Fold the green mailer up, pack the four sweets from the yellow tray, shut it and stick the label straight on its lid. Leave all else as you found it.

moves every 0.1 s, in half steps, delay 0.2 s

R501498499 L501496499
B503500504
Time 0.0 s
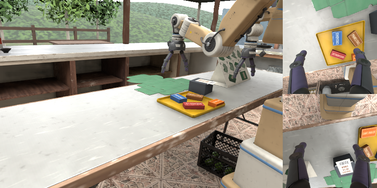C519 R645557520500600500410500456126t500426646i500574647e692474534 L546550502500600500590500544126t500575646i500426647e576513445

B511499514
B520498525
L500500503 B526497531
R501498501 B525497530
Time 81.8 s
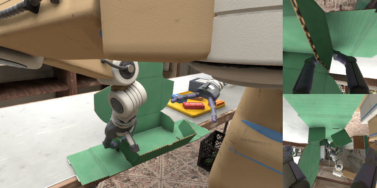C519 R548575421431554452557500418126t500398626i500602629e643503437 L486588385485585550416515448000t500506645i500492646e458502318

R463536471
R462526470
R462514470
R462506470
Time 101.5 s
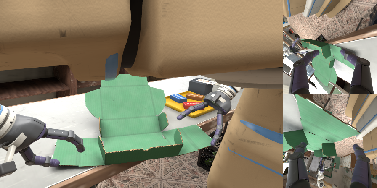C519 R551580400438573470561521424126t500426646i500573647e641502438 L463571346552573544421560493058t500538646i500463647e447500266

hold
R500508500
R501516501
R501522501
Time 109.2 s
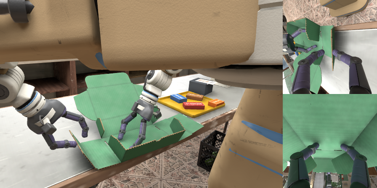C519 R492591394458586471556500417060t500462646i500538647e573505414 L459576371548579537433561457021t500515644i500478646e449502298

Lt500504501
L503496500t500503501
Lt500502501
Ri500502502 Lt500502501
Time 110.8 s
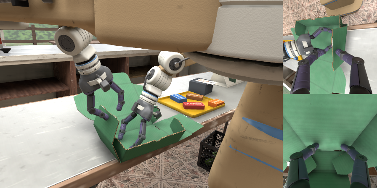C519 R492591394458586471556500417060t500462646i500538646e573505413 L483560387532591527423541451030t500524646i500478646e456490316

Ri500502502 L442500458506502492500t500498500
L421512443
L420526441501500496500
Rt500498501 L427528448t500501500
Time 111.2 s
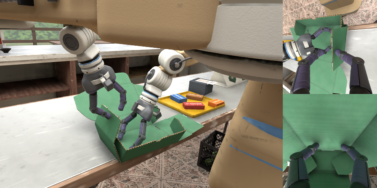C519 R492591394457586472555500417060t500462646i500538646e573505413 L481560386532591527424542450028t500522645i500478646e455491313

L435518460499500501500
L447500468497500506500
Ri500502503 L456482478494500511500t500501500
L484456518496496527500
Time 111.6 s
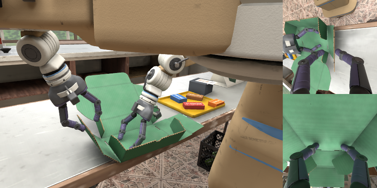C519 R492591394457586472555500417060t500462646i500538646e573505413 L467565376534590528425544451028t500522646i500478646e450493304

L519434568500494545500e531434560
Rt500498500 L544446594505492551500e545438580
Ri500503502 L552484587508492545500e550468582
L550528574510494538500
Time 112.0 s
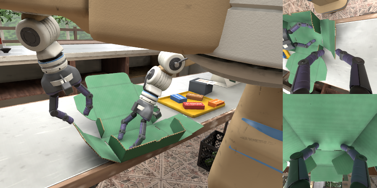C519 R492591394458586472556500417060t500462646i500538647e573505413 L460558379516595526419528449029t500523646i500478646e453485308

L548562560510496533500
L536558540508498523500
Ri500504502 L518528516
L507506501
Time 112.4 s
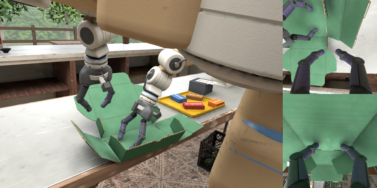C519 R492591394458586471556499417060t500461646i500537647e573505413 L470561395488594532416508446029t500524646i500478646e463483324

L503500497
Rt500499501
hold
Ri500504502 L499498499
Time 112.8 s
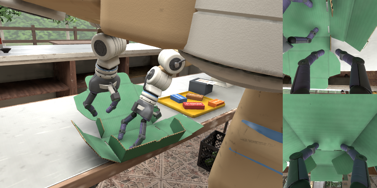C519 R492591394458586471556499417060t500461646i500538647e573505414 L472565398484593534416505446029t500524646i500478646e465486327

L496500499
Ri500504502
L497500497
hold
Ri500504502
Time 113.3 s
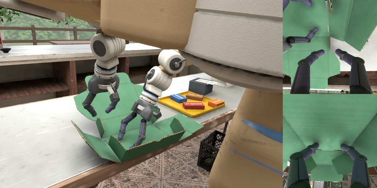C519 R492591394457586471556500417060t500462646i500538647e573505414 L471566398484593534416505446029t500524646i500478646e464486326

L501500499t500496500i500504500
Rt500498500 L499518504
L494538511500498500500t500496500i500504500
L493542515t500496500i500504500
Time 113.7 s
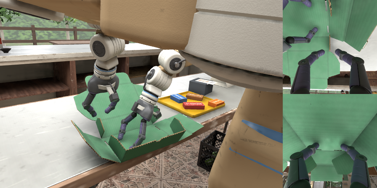C519 R492591394457586471555500417060t500462646i500538647e573505414 L471566398484593534416505446026t500521646i500479646e464486326

Ri500505502 L493536513t500496500i500504500
L496530510t500496500i500504500
L496524507t500496500i500504500
L496514504t500496500i500504500
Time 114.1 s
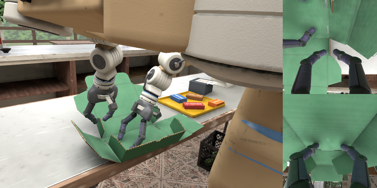C519 R492591394458586471556499417060t500462646i500538646e573505414 L469575401484593533417505445016t500516646i500484646e466491329

L500504500t500496500i500504500
Lt500496500i500504500
Rt500498501 Lt500496500i500504500
Lt500496500i500504500
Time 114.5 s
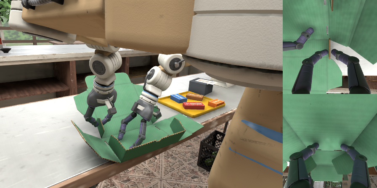C519 R492591394458586471556499417060t500462646i500538646e573505414 L469578402483593533417505445008t500512646i500488646e467494330

Lt500496500i500505500
Lt500500499i500501500
Lt500495498i500508496
Lt500490494i500516491
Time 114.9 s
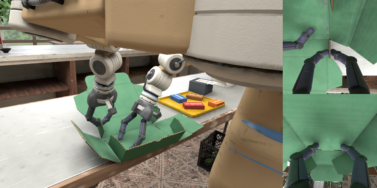C519 R492591394457586471555500417060t500462646i500538646e573505414 L469578402483593534417505445000t500508646i500491647e467494330

Ri500505502 Lt500485493i500521489
hold
hold
L501496496
L504498493506500503500
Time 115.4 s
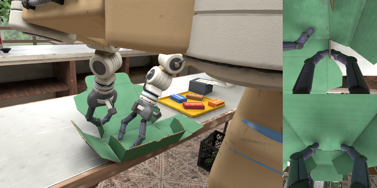C519 R492591394457586471555500417060t500462646i500538646e573505414 L469578402483593534417505445000t500507645i500493646e467494330

Rt500497500i500505502 L507498487510500504500
L511500480513500504500
L514502478514502503500
L517504478513502502500
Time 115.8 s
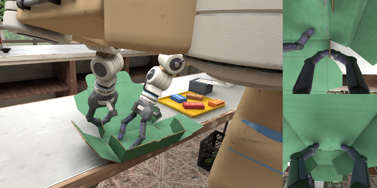C519 R492591394457586471555500417060t500462646i500538646e573505414 L470578401482591537417505445000t500507645i500493646e465494328

L516506479510502499500
Rt500497501 L516508479507502496500e486506480
L514508480506502497500
L509504486
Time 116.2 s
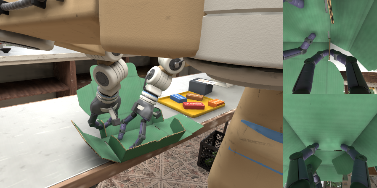C519 R492591394458586471556499417060t500462646i500538646e573505414 L472579397481587545416509447000t500507645i500493646e460497322

hold
Ri500506502
hold
hold
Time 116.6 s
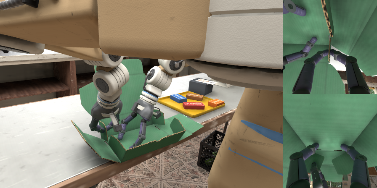C519 R492591394458586471556500417060t500462646i500538646e573505414 L474580395482586548416512448000t500507645i500493646e459497320

L506502492500500497500
L509508486
L511512483501502496500
L511514483501502496500
L510514485
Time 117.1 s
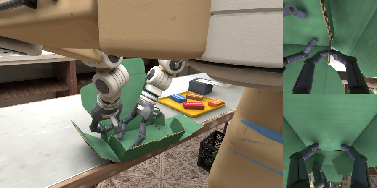C519 R492591394457586471556500417060t500462646i500538646e573505414 L474581394483586548416513448000t500507645i500493646e458498319

Rt500496501 L509512489
L506508492
hold
hold
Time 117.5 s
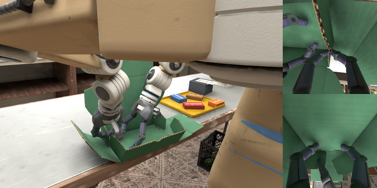C519 R492591394457586471556500417060t500462646i500538646e573505414 L476584392485585550416515448000t500506645i500493646e457500317

hold
R511494497507500490500t500484500i500518501
R518468499511500486500t500469498i500533499
R523440503510500490500t500473498i500535496
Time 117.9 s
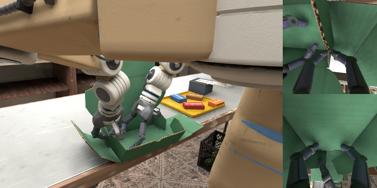C519 R492591394457586471555500417060t500462646i500538646e573505414 L476584392485585550416515448000t500506645i500493646e457501317

R535422510506500494500t500489499i500512498
R552416522t500501501i500497500
R566420530t500504501
R580430539497500500500e574444559
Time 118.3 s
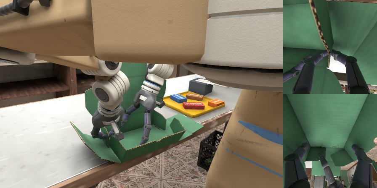C519 R497581395464590477555501417122t500432645i500571645e574496417 L476584391485586550416515448000t500506645i500492646e457500317

R589444545494500503500i500498500e591462562
R603454556490500510500e625484570
R614464565486498520500e659504568
R617474570480498528500e678526553
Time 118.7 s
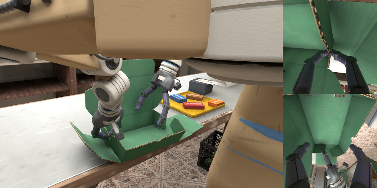C519 R512567403462590476555501416111t500436646i500564647e590485429 L476584391485586550416515448000t500506645i500492646e457500316

R607490569474498534500e672544530
R591524573466498545500
R574558573461500552500
R548550551474500537500
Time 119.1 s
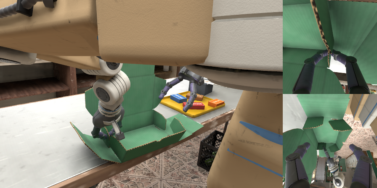C519 R534561416447577466555501417110t500436646i500563646e625489440 L477584391485586549416515448000t500506645i500492646e457500316

R520518520491500517500
R503502500499500504500
Lt500488494i500521489
hold
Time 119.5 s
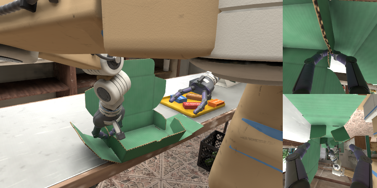C519 R544569426431555453556500417110t500436646i500563646e641502438 L477584392485586549416515448000t500506645i500492646e457500316

Rt500494500i500506500
Rt500484497i500518496
Rt500474489i500528488
Rt500470482i500532483
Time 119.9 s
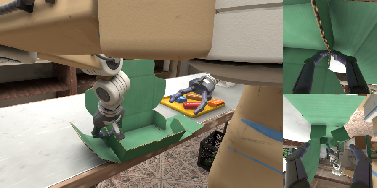C519 R544569426430554453556500417111t500436646i500563646e641502438 L477584391485586549416515448000t500506645i500492646e457500316

Rt500478484i500523486
Rt500488489
Rt500497496
hold
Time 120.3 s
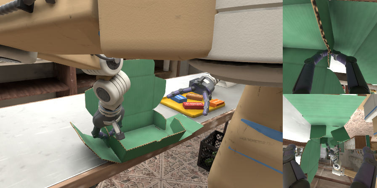C519 R544569426430554453555500417126t500401630i500599632e641502438 L477584391485586549416515448000t500506645i500492646e457500316

hold
R487518490
R475540480
R466550474
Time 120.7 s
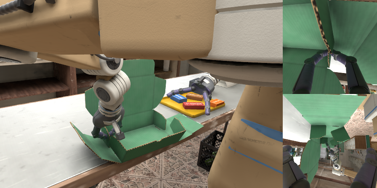C519 R544569426430554454555500417126t500399626i500602629e641502438 L477584391485586549416515448000t500506645i500492646e457500316

R466546474
R465540473
R463534474
R461526471
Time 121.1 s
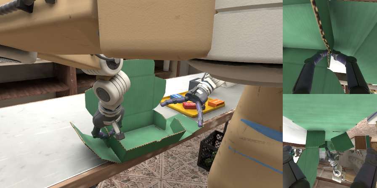C519 R537580422430554453556500417126t500399626i500602629e634509438 L477584391485586549416515448000t500506645i500492646e457500316

R462514470
R463506471
R465502473
R478500483
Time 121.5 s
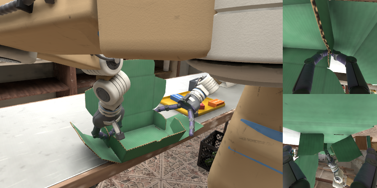C519 R529585416430554453556500417126t500399626i500602629e626514437 L477584391485586549416515448000t500506645i500492646e457500316

hold
hold
R499496499t500506505
R496498501t500512510
R494498503t500512510
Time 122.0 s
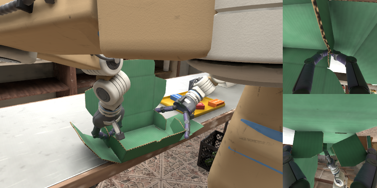C519 R525586414430554453556500417126t500399626i500603628e622515436 L477584391485586549416515448000t500506645i500492646e457500316

R494498503t500502502i500497502
R496496501i500491507
R496496501i500490508
R496496501t500504502i500491507
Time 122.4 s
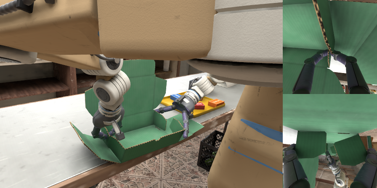C519 R524586415430554454555500417126t500408635i500603628e621515436 L477584391485586549416515448000t500506645i500492646e457500316

R494498503
R494498503i500494504
R494498503
Ri500495503
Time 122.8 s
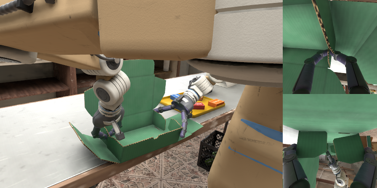C519 R523586416430554453556500417126t500410635i500597633e620515436 L477584391485586549416515448000t500506645i500492646e457500316

Rt500501501i500495503
Ri500495503
Rt500502501i500495503
Rt500502501i500494503
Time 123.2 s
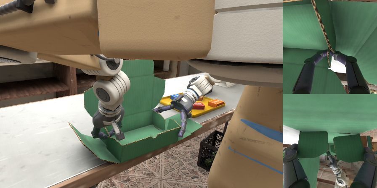C519 R523585416430554453556500417126t500411636i500595634e619515436 L476584391485586549416515448000t500506645i500492646e457500316

Rt500502501
Rt500501501i500495503
R500496497500500500500t500503502i500494504 L500498497500500500500
Rt500505503i500491505
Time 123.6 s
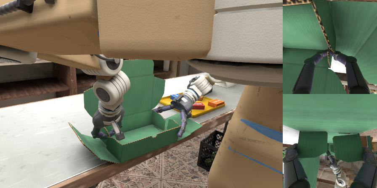C519 R523585416430554453556500417126t500413637i500592635e619515436 L476584391485586549416515448000t500506645i500492646e457500316

R500498497t500506504i500490506
Rt500507504i500490505
Rt500507504i500490505
Rt500509504i500489505 L501498499
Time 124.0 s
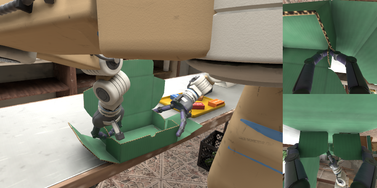C519 R523585416430554453556500417126t500416639i500588637e619515436 L476584391485586549416515448000t500506645i500492646e457500316

Rt500509504i500488505
Rt500510504i500488505
Rt500510505i500488505
Ri500489505 L501498499
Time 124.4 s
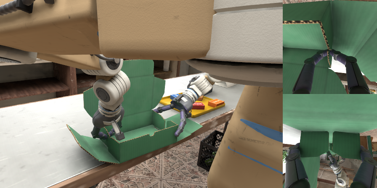C519 R523585416430554453556500417126t500419641i500583639e620515436 L476584391485586549416515448000t500506645i500492646e457500316

R501502496 L503500497
R501504496
R501508496501500499500i500488505 L503500497
L503500497
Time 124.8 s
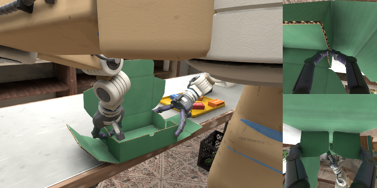C519 R523585417430554453555500417126t500419641i500583639e620515436 L477584391485586549416515448000t500506645i500492646e457500317

R503508494
hold
Lt500489494i500522488
Rt500511505i500487506 Lt500490495i500520489
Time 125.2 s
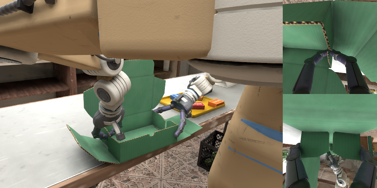C519 R523586417430554454555501417126t500419641i500583639e620515436 L477584391485586549416515448000t500506645i500492646e457501317

Lt500495498i500509496
Lt500501500i500499500
Lt500502500i500497500
Lt500504500i500496500
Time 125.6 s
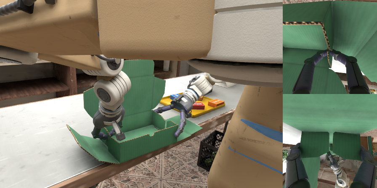C519 R523586417430554454555501417126t500419642i500583639e620515436 L477584391485586549416515448000t500507645i500492646e457501317

Lt500514500i500487500
Lt500525500i500476500
Lt500524500i500476500
Lt500515500i500484500
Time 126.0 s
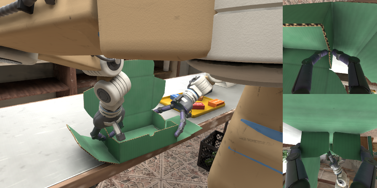C519 R523586417430554454555501417126t500420642i500583639e620515436 L477585391485586549416515448017t500517645i500483646e457501317

hold
hold
hold
hold
hold
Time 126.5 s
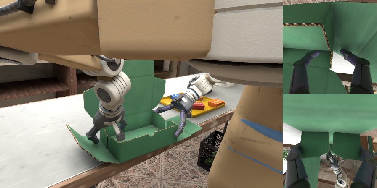C519 R523586417430554454555501417126t500420642i500583639e620515436 L477585391485586549416515448056t500537646i500464646e457501317

L499496496
L499488493
L500474492
L503458489
L506446486500502500500
L502432479493508501500
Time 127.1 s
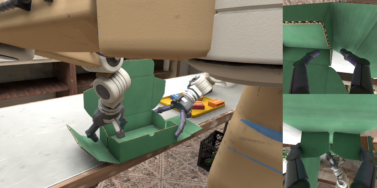C519 R523586417430554454555501417126t500420642i500583639e620515436 L477581390485586549416515448057t500537646i500464646e457499316

L493420470486516503500
L479422456476536507500
L464434443469560514500e489432463
L455460435480580514500e477460430
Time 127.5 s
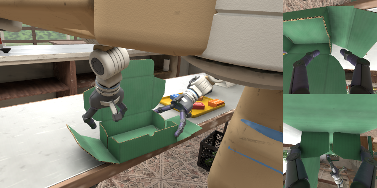C519 R523586417430554454555501417126t500420642i500583639e620515436 L476567385488588545411510455057t500537646i500464646e455490313

L453482432499594507500e463494388
L453500435517600500500
L451504444530600499500
L447520457539602512500
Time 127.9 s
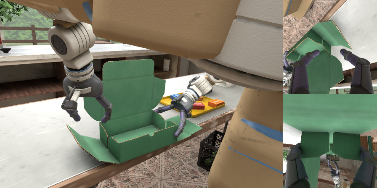C519 R523586417430554454555501417126t500420642i500583639e620515436 L468560372505591540401500513057t500537646i500463646e449482297

L445542470548600526500
L449564483551588534500
L458580491548576537500
L482576504536554531500
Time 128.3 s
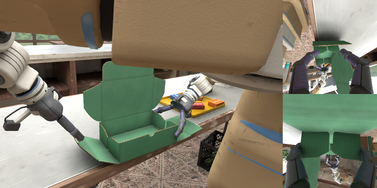C519 R523586417430555454555501417126t500420642i500583639e620515436 L457566365530580552434478572057t500537646i500463646e446490277

L504560516524534524500
L514534517513518513500i500504500
Li500502500
hold
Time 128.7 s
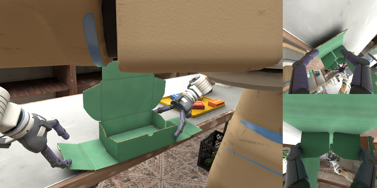C519 R523586417430555454555501416126t500420642i500583640e620516436 L454581366535574558469451582058t500537646i500462646e446499278

hold
L503498500
Li500499500
hold
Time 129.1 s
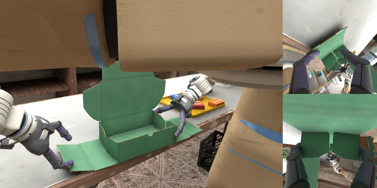C519 R523586416430555454555501416126t500420642i500583640e620515436 L454581367535573558471450581057t500537646i500464646e446500279

L504496501
hold
hold
hold
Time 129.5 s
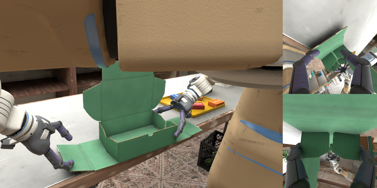C519 R523586416430555454555501416126t500420642i500583640e620515436 L455581367535573558471450581057t500537646i500463646e446500279

L492488491
L483480486
L476480481
L476486481
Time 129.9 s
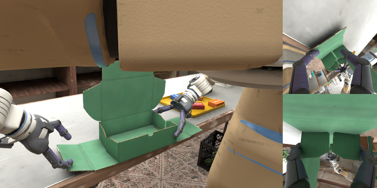C519 R523586416430555454555501416126t500420642i500583640e620515436 L453580366535573558471450581057t500537646i500463646e446499279

L475492480
L476494481
L485494487
hold
